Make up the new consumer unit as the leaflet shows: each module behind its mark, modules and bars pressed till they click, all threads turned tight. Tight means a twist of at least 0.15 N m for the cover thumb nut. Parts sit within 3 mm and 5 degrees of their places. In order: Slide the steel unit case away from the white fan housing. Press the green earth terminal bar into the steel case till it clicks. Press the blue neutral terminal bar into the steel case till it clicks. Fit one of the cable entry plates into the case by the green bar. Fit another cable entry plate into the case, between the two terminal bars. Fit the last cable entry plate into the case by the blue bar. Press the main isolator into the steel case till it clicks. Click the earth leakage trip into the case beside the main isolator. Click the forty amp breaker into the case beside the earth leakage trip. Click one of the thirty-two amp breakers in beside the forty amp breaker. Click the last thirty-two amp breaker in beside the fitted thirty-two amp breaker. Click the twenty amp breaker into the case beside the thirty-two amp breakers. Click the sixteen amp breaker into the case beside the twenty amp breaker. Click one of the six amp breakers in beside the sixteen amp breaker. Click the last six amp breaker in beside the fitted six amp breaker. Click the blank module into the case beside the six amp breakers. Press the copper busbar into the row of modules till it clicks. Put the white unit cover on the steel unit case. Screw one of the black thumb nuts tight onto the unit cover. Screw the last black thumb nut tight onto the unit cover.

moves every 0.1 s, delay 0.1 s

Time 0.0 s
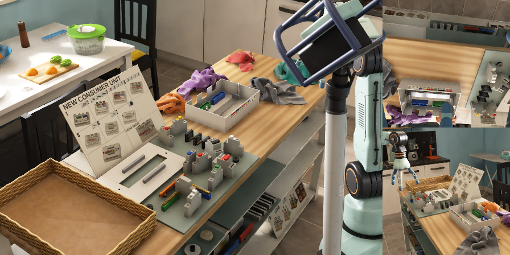C533 R616687630500600500414500449142t500418647i571541647m429541647e627632544

hold
R500498500
R500492500e500492500
R500484500e500483500
R499477501e500478500
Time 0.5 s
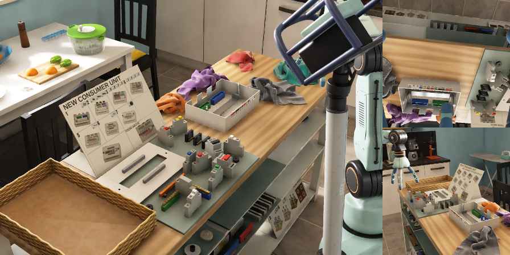C533 R616683630500600500414500449142t500418647i571541647m429541647e627628544

R499474501e500479501
R500474500e500479500
R500476500e500478500
R500478501e500477499
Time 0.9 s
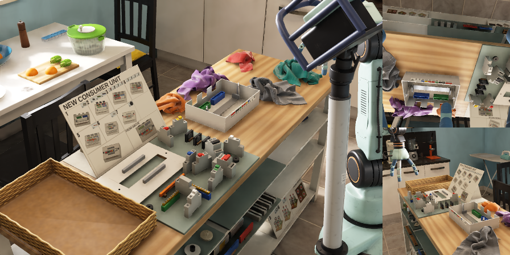C533 R615671630500600500414500449142t500418647i571541647m429541647e627619545

R500480501e501476499
R500480500e501475498
R500482500500500500500e501475498
R500486500e501475498
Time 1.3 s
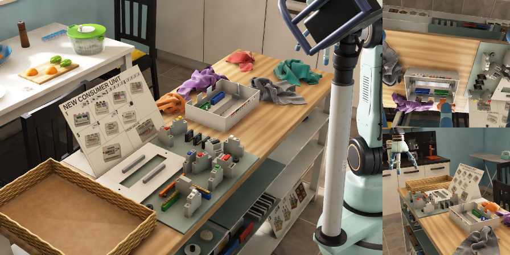C533 R615662630500600500414500449142t500418647i571541647m429541647e627608545

Re501484499
R500501500
R501501498
hold
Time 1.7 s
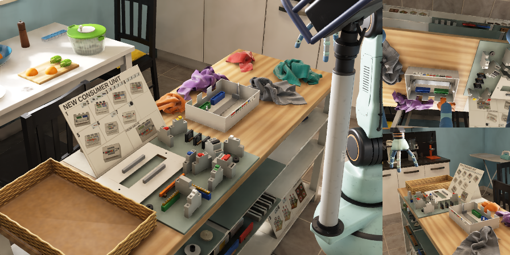C533 R615662630500600500414500449142t500418647i571541647m429541647e627604544

hold
R496504505500499500500t500502500i498499500m502499500
R493509508500497500500t500512500i490494500m510494500
R488516511500494500500i490494500m510494500
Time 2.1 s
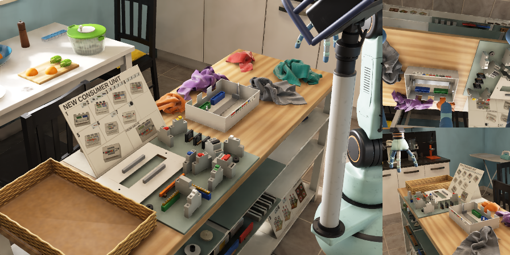C533 R614663632500600500415500447138t500423647i567538647m433538647e627604546

R482523515500492500500t500510499i491495499m509495499
R478528520500491500500t500506499i491495499m509495499
R476531523500490500500t500505500i490495500m510495500
R476531522500489501500t500505500i489494500m511494500
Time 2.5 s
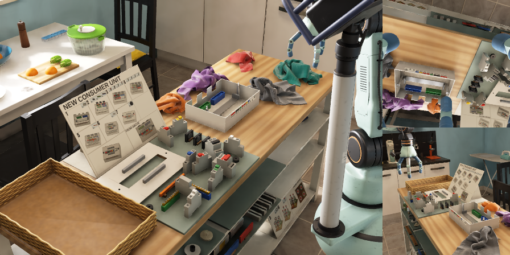C533 R605675640501600500423500436110t500434646i554531646m446531646e624607556

R476531521501489501500t500507500i489494500m511494500
R477531521501489500500t500508500i490494500m510494500
R477530522501490500500t500509500i490494500m510494500
R476531523501490501500t500509500i490494500m510494500
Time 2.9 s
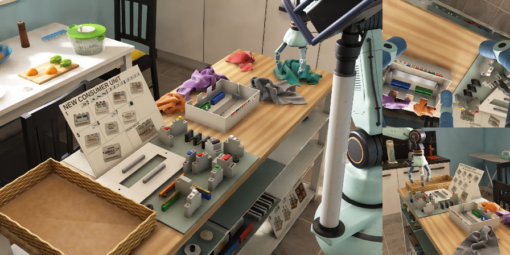C533 R595689650501600500435500424085t500444646i541524647m459524647e619613568

R476531522501489501500t500509500i490494500m510494500
R476532521500489501500t500508500i490494500m510494500
R477531522501490500500t500512500i490494500m510494500
R476531522501489500500t500512500i490494500m510494500
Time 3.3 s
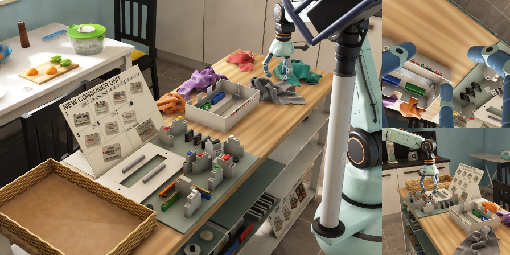C533 R584703660500600500448500414058t500456647i529517647m471517647e612621580

R476531521501489501500t500512500i490494500m510494500
R476532522501490501500t500512500i494496500m506496500
R477531522500490500500t500512500i495497500m505497500
R477531522500489500500t500512500i496498500m504498500
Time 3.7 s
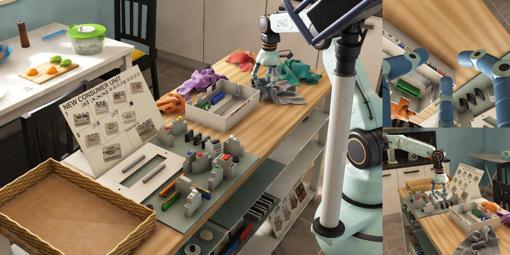C533 R574717670500600499463500407033t500472647i520511647m480511647e605634592

R477531522501489501500t500504498i493496497m507496497
R476531522501490501500t500514494i479488489m521488489
R477531521501490501500t500505498i494497497m506497497
R478529520501490500500t500512496i488493493m512493493
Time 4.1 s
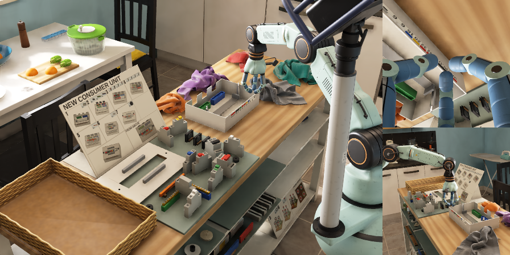C533 R563731679500600499479499402004t500485643i507503641m493503641e598651602

R480525519501491500500t500495504i511507506m489507506
R486519514501494501500t500494504
R492512508501497501500
R496505504
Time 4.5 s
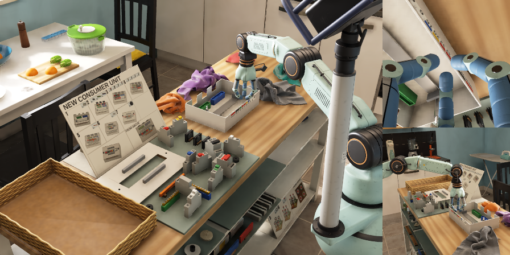C533 R557740685500600500489500401022t500481646i516509646m484509646e594667607

R499501501500499500500m499501500
hold
hold
R500502501
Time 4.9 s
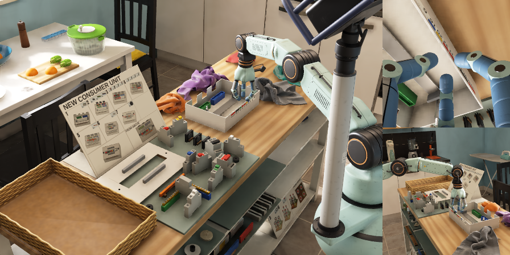C533 R557740686500600500490500401024t500480647i517510647m483510647e594668608

R500505501
R500509501
R501513500
R501516500
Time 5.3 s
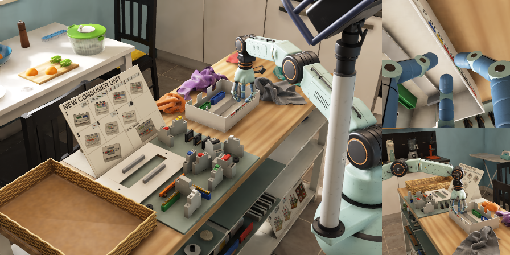C533 R557744686500600500490500401024t500480647i517510647m483510647e594669608

R500517500t500505500i495497500m504497500
R500513500
R500507500t500505500i495497500m504497500
R500502500t500505500i495497500m505497500
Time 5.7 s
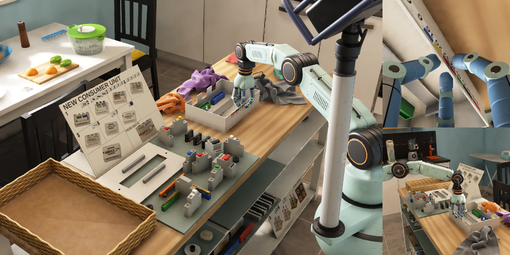C533 R557749686500600500490500401014t500485647i513508647m486508647e593671609

R500501500t500505500i495497500
Rt500505500i494497499m505498500
Rt500505500i494497499m505497500
Rt500506500i499499499m505497500
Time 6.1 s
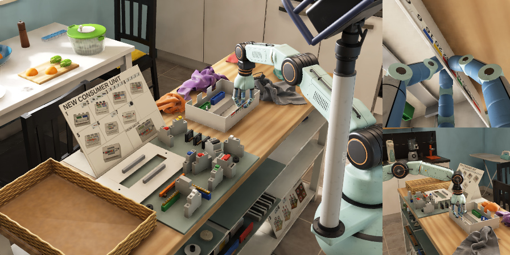C533 R557750686500600500490500401005t500490647i509506648m491505647e593671609

R502500499t500503499i497498498m502499499
R504500497t500509494i487492492m511495492
R508500494t500516489i478487485m520489485
R513500491t500522485i473484478m526487479
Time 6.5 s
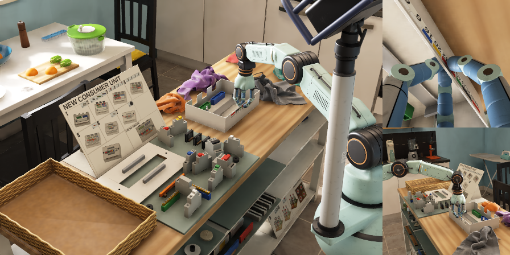C533 R557750685499600501490501401001t500490647i507504646m493500645e594668608

R517499489i474486480m525490482
R520499487i474486480m524491482
R520499487
R518499488
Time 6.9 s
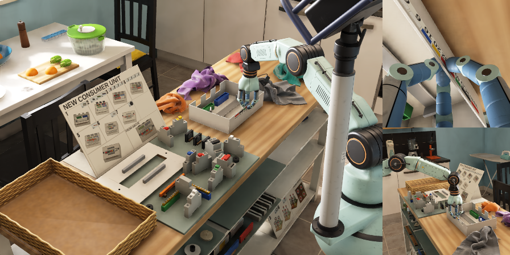C533 R562750682499600501490501400000t500490647i507503646m494499644e596661606

R514499491
R510499493
R508499495
hold
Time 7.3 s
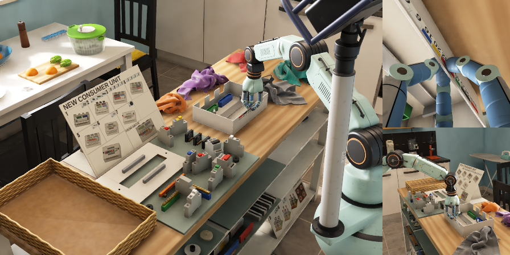C533 R566750679499600501490501400000t500490647i507503646m494499644e598655604

R505499498499501500500
hold
hold
R501499499500500500500
hold
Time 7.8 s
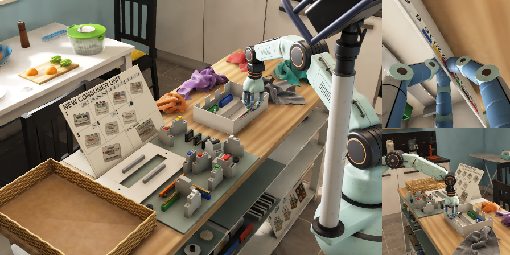C533 R566750679499600500490500401000t500490647i507504646m494499644e598656604

hold
hold
R500500500500500500500
hold
hold
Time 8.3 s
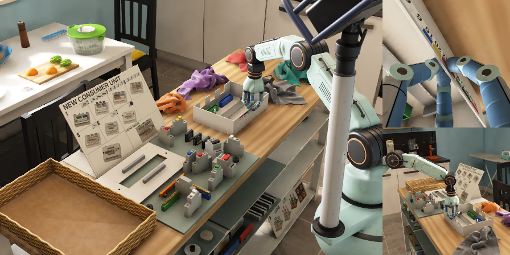C533 R566750679499600500490500400000t500491646i507504646m494500644e598656605

Rt500521486m523491482
Rt500519488i475485480m521492483
Rt500508495i487492492m510497493
Rt500498500i500500501m499502500
Rt500495500i502501500m497503501
Rt500494500i503502500m495505501
Rt500488500i510506499m489509501
Rt500489500i512507499m487511501
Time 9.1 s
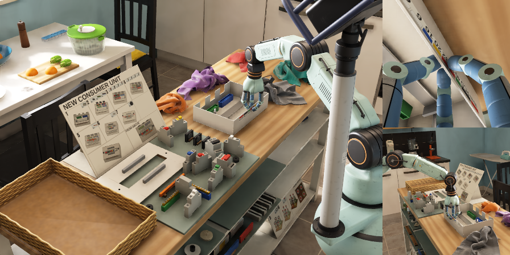C533 R566750679499600500490500400013t500482647i512507647m488504645e598656605

Rt500494500i508505500m491508501
Rt500499500i503502500m497504501
R501495499t500501500m500501501
R503489499500501499500
